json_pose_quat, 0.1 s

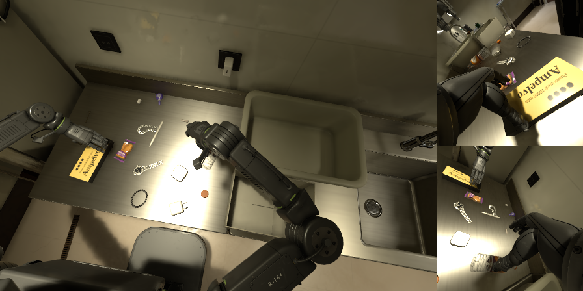R 498 -131 1050, 0 0 -100, 65 76 0, 77, tips 13 -6 104, 17 84 106, 4 84 105, -10 85 102, -23 84 88. L 482 306 867, -4 -1 -100, 12 99 -2, 81, tips 13 12 103, 17 -89 104, 3 -90 105, -11 -90 102, -24 -91 84. Base. Camera 248 -210 1666, 38 2 -92, 16 -99 5
{"right": {"position": [0.498, -0.131, 1.050], "rotation": [0.002, -0.347, -0.938, 0.000], "gripper": 0.077, "thumb": [0.013, -0.006, 0.104], "index": [0.017, 0.084, 0.106], "middle": [0.004, 0.084, 0.105], "ring": [-0.010, 0.085, 0.102], "little": [-0.023, 0.084, 0.088]}, "left": {"position": [0.482, 0.306, 0.867], "rotation": [0.019, -0.060, -0.998, 0.007], "gripper": 0.081, "thumb": [0.013, 0.012, 0.103], "index": [0.017, -0.089, 0.104], "middle": [0.003, -0.090, 0.105], "ring": [-0.011, -0.090, 0.102], "little": [-0.024, -0.091, 0.084]}, "base": [0.000, 0.000, 0.000]}

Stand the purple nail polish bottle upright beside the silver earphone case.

{"right": {"position": [0.499, -0.131, 1.053], "rotation": [0.000, -0.346, -0.938, -0.001], "gripper": 0.078, "index": [0.018, 0.084, 0.106], "middle": [0.004, 0.085, 0.106], "ring": [-0.011, 0.084, 0.102], "little": [-0.024, 0.084, 0.088]}, "left": {"position": [0.503, 0.280, 0.928], "rotation": [-0.061, -0.028, -0.998, 0.001], "thumb": [0.013, 0.014, 0.102], "index": [0.017, -0.092, 0.103], "middle": [0.003, -0.092, 0.104], "ring": [-0.011, -0.092, 0.101], "little": [-0.024, -0.093, 0.083]}}
